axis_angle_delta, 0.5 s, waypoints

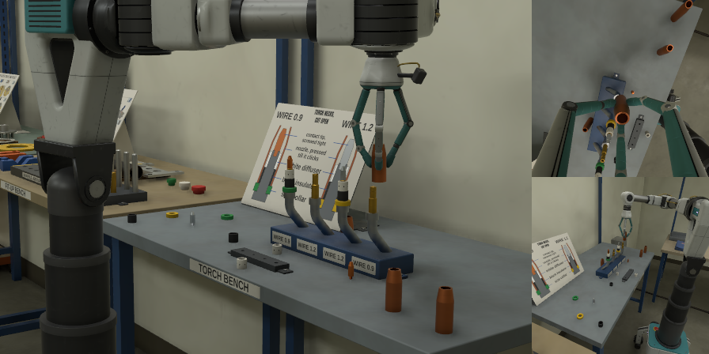R 468 -347 227, 0 0 -100, -90 43 0, 21, tips 0 -15 198, 16 10 199, -14 10 199. Base. Camera -884 -1366 482, 70 69 -17, 70 -71 1

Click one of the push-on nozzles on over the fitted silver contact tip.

position: 2.0 10.0 4.2; rotation: 0.02 0.04 1.00 9.7; gripper: 2.9; thumb: 0.0 2.7 -1.1; index: -3.8 -2.2 -1.9; middle: 3.7 -2.2 -1.9
base: 0.0 0.0 0.0
